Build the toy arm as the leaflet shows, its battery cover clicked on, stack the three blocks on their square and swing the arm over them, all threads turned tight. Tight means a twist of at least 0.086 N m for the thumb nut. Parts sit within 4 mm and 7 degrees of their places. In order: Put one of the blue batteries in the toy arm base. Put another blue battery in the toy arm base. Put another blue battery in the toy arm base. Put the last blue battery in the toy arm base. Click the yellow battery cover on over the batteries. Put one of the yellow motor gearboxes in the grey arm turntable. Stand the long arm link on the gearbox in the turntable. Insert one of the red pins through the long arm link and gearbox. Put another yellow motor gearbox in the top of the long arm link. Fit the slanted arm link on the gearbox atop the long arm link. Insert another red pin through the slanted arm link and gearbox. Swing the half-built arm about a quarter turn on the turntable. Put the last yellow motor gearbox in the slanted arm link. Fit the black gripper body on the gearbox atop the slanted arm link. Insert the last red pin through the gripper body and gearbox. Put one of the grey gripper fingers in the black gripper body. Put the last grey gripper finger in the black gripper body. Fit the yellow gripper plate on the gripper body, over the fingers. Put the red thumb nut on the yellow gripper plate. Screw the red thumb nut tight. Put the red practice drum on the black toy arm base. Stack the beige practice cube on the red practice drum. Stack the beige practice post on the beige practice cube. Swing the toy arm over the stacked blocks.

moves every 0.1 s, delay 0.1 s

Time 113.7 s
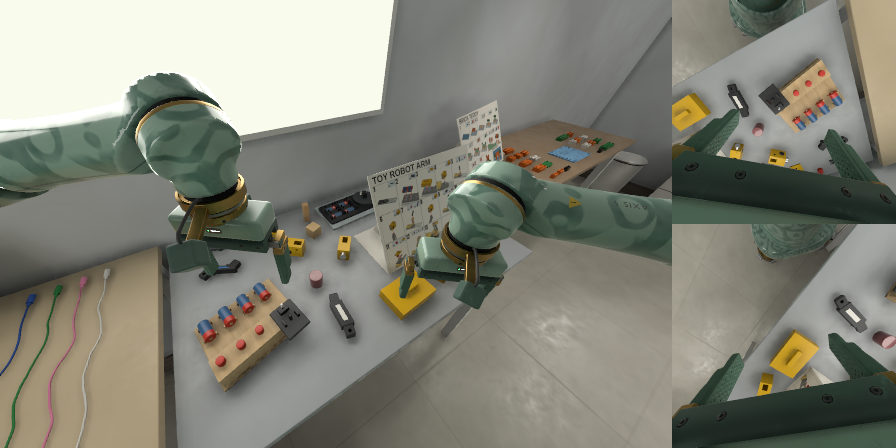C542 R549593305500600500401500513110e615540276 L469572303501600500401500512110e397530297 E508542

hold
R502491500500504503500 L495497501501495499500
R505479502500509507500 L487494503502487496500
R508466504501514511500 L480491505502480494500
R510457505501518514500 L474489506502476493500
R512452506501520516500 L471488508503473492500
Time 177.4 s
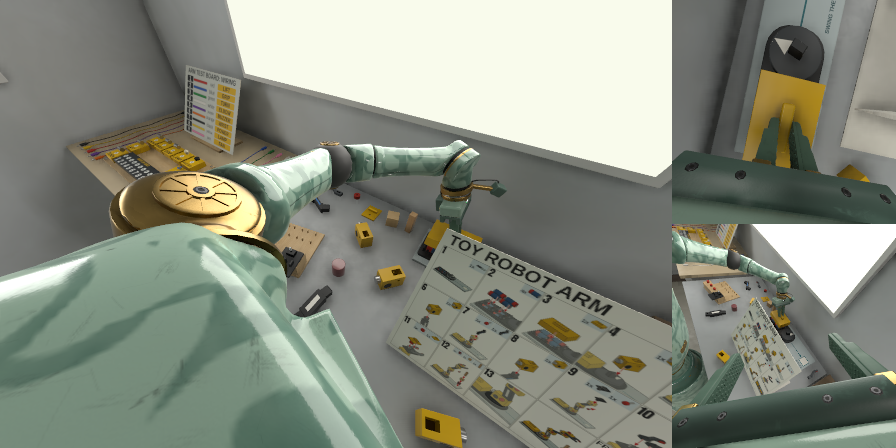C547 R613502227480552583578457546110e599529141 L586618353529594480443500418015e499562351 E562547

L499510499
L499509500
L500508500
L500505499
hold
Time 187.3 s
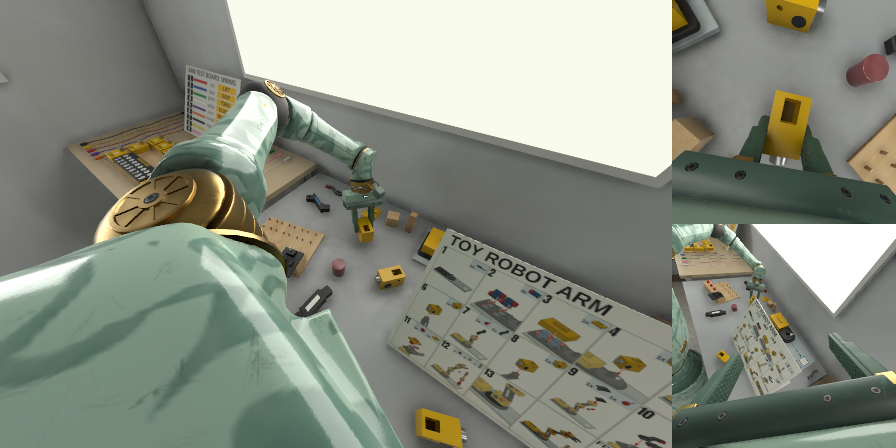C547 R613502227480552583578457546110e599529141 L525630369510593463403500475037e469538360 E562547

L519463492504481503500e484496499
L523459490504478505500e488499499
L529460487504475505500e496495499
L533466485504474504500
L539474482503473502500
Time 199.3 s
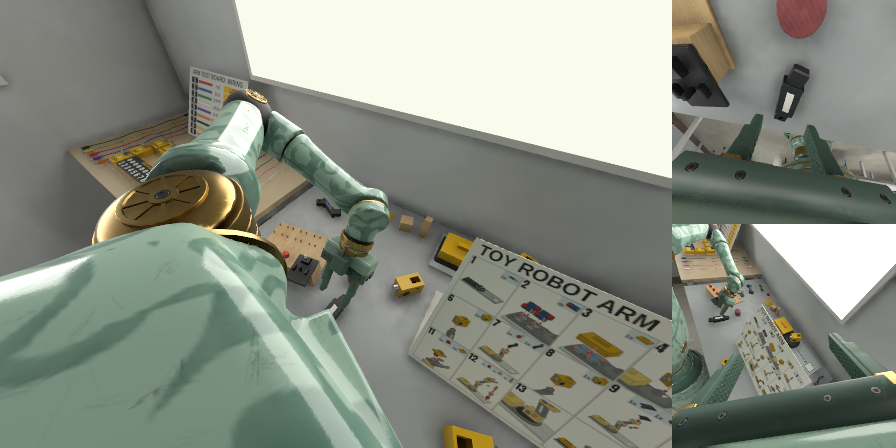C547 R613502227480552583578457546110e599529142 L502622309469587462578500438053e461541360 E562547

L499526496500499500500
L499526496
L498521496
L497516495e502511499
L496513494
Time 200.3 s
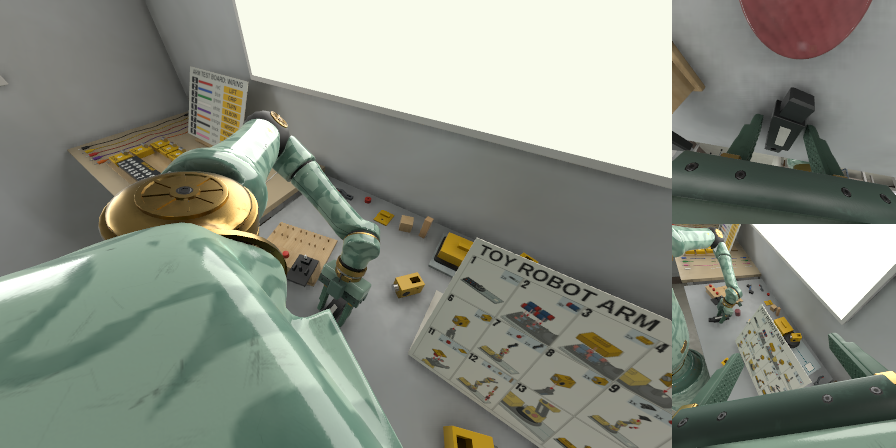C547 R613502227480552583578457546110e599529142 L500640305469587462579501438053e467550359 E562547

L500500500500500500460
L500500500500500500467
hold
L499498500
L500488500
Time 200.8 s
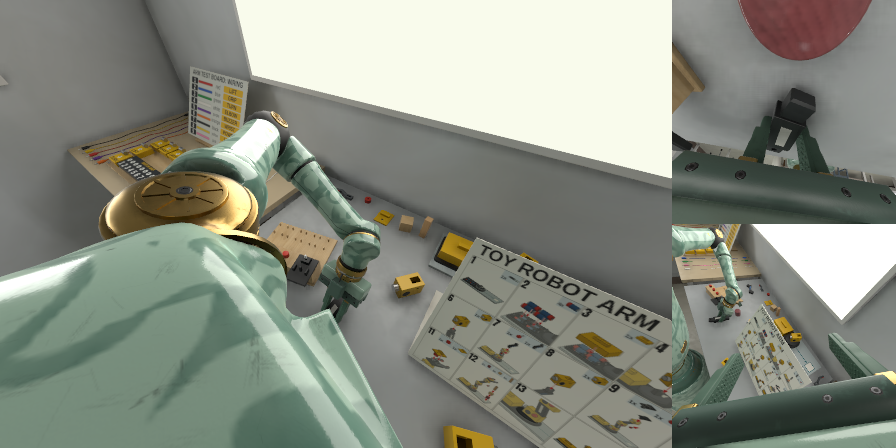C547 R613502227480552583578457546110e599529142 L500640305469587462579501438032e467550359 E562547

L501478502500499499500
L505474508500497497500
L509474514501494494500
L514472521501491491500
L518470528501489489500
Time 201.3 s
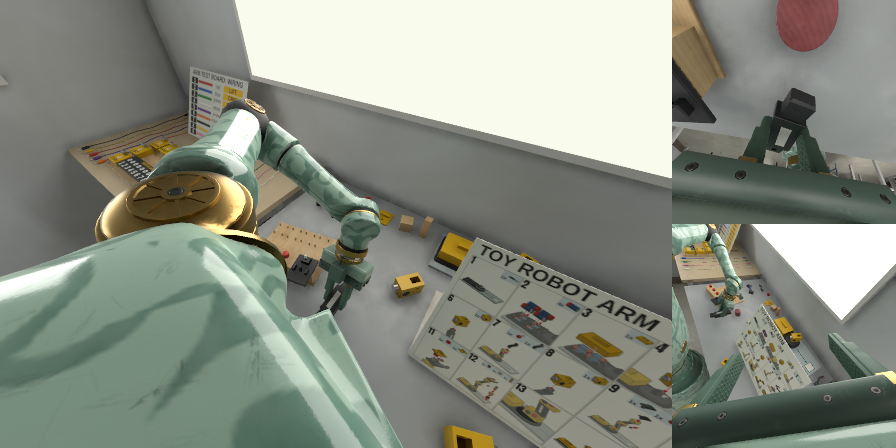C547 R613502227480552583578457546110e599529142 L503627310478590461583495444032e459545359 E562547

L518469530502488488500
L519468531502487487500
L519468531502488487500
L520468532502488487500
L520468532502488488500
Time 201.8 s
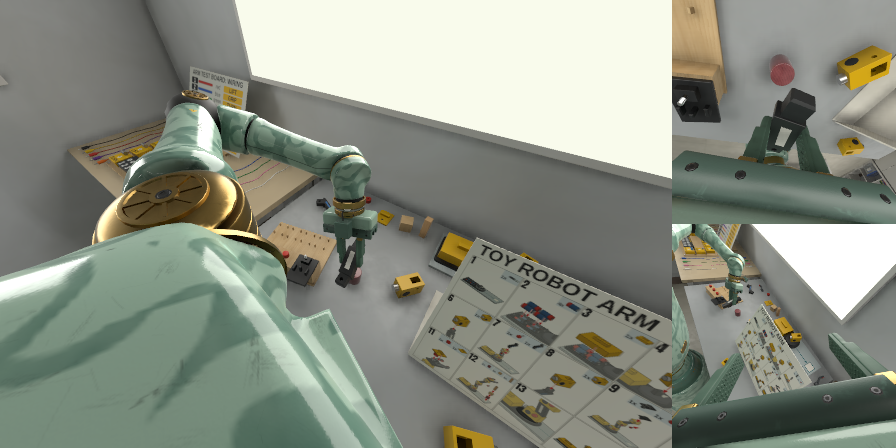C547 R613502227480552583578457546110e599529142 L512611325506592462590478461032e439540354 E562547

L519468531502488488500
L519468531502488487500
L519467532502487487500
L519467532502487487500e492503495
L520466533502488487500e495503497
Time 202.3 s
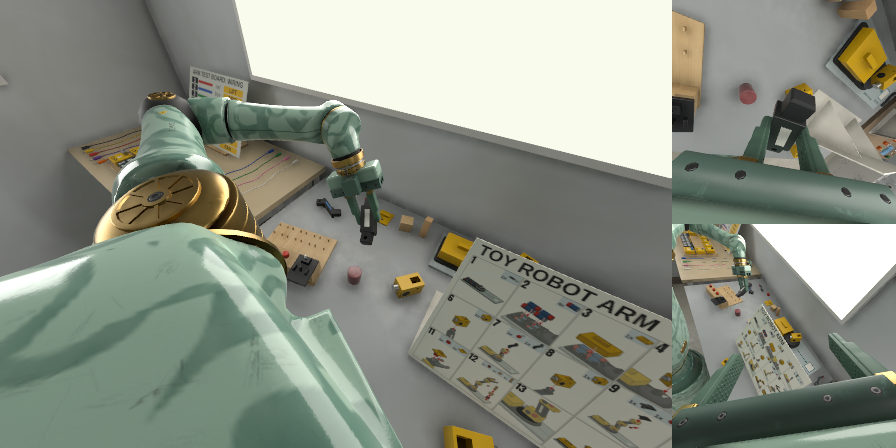C547 R613502227480552583578457546110e599529141 L524591345539588472588456483032e431540349 E562547

L519466533502488487500e497502498
L518467532502488487500e499500499
L518467532502488487500e500500500
L517469530502488488500e502499501
L513475524502491491500e502499501
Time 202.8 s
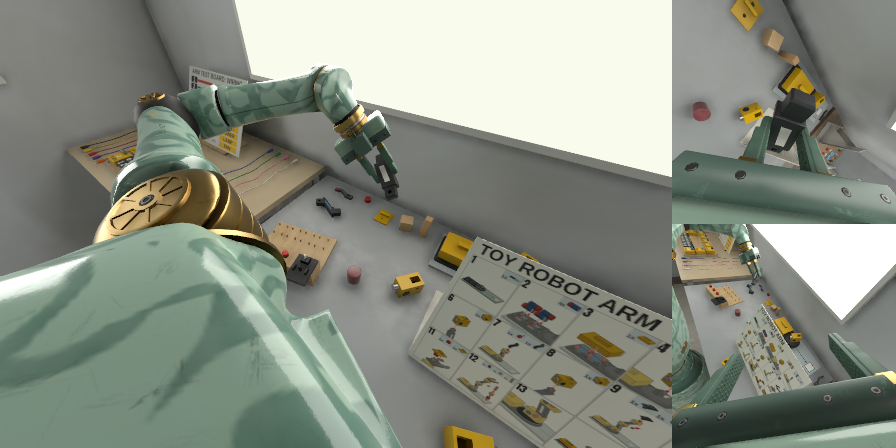C547 R613501227480552583578457546110e599528142 L533572363564576486577436501032e430540348 E562547

L508483516502494494500e502500500
L504491508501496496500
L501497502
hold
hold
B501499497
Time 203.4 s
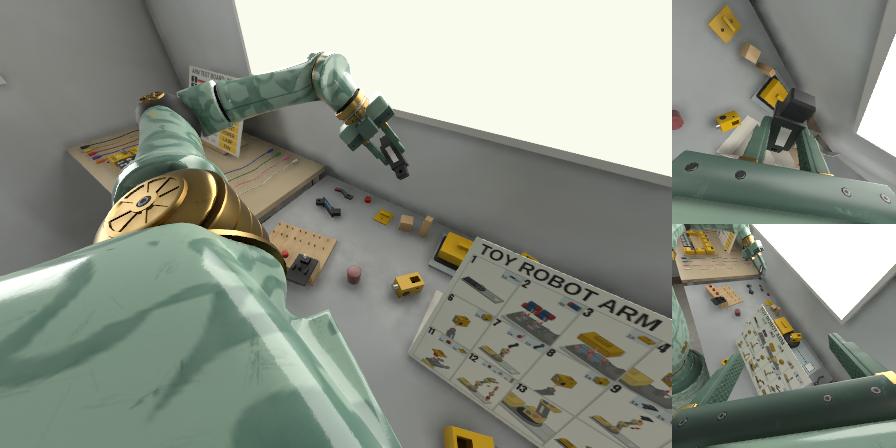C547 R613501227480552583578457546110e599528142 L537566369571570493571429506032e430540349 E562547

B505493489
B509486478
B513479466
B517473456
B520469449
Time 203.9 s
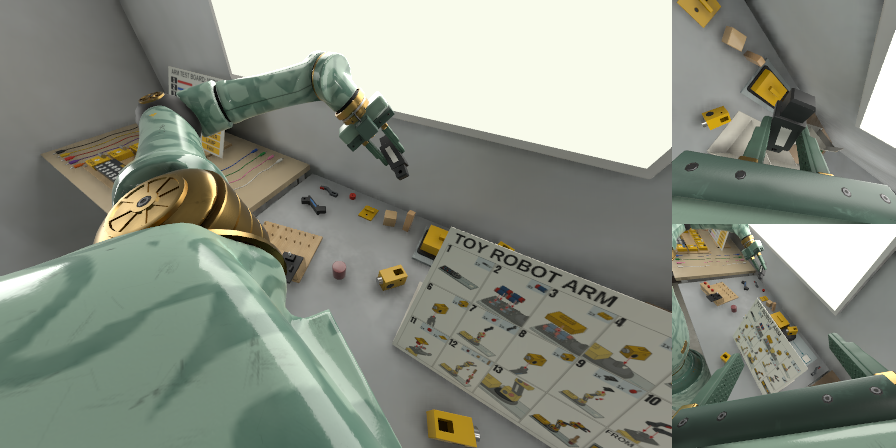C547 R613501227480553583578457546110e599528141 L537566369571570493571429506032e431540348 E562547

B523464443
B524462441
B523463441
B522465442
B520468448
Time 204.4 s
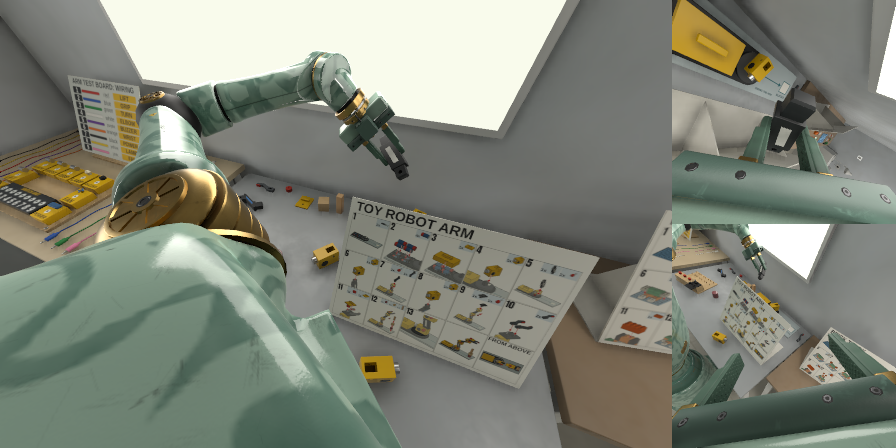C547 R613502227480552583578457546110e599528142 L536566369570571493571430506032e430540349 E562547

L498499500 B518472456
B514478466
B510485476
B505493488
hold
